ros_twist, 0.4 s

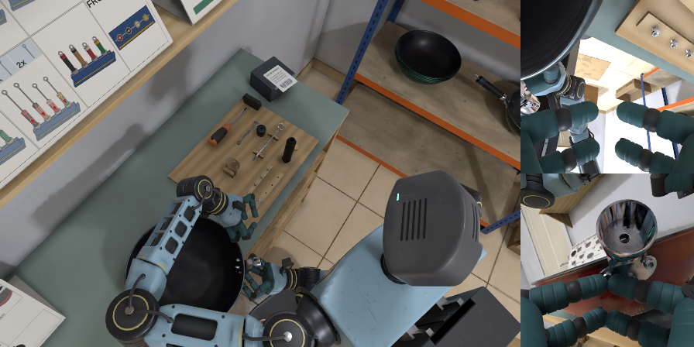R 261 192 61, 53 79 31, 84 -44 -32, 0, tips 19 -7 109, 19 8 109, -19 6 110, -19 -7 113. L 347 86 121, -46 -49 -74, 74 -67 -3, 13, tips 19 15 108, 19 -15 108, -19 -14 108, -19 15 108. Base. Camera 105 348 1090, 32 -34 -88, -60 -80 9

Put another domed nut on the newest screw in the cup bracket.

right_twist: {linear: {x: 0.000, y: 0.000, z: 0.000}, angular: {x: 0.00, y: 0.00, z: 0.00}}
right_gripper: {position: 0.000}
right_thumb: {thumb_x: 0.000, thumb_y: 0.000, thumb_z: 0.000}
right_index: {index_x: 0.000, index_y: 0.000, index_z: 0.000}
right_middle: {middle_x: 0.000, middle_y: 0.000, middle_z: 0.000}
right_ring: {ring_x: 0.000, ring_y: 0.000, ring_z: 0.000}
left_twist: {linear: {x: 0.143, y: -0.133, z: -0.092}, angular: {x: 0.50, y: -0.58, z: -0.26}}
left_gripper: {position: 0.013}
left_thumb: {thumb_x: 0.000, thumb_y: 0.004, thumb_z: 0.002}
left_index: {index_x: 0.000, index_y: -0.005, index_z: 0.003}
left_middle: {middle_x: 0.000, middle_y: -0.005, middle_z: 0.003}
left_ring: {ring_x: 0.000, ring_y: 0.006, ring_z: 0.003}
cmd_vel: {linear: {x: 0.000, y: 0.000}, angular: {z: 0.000}}
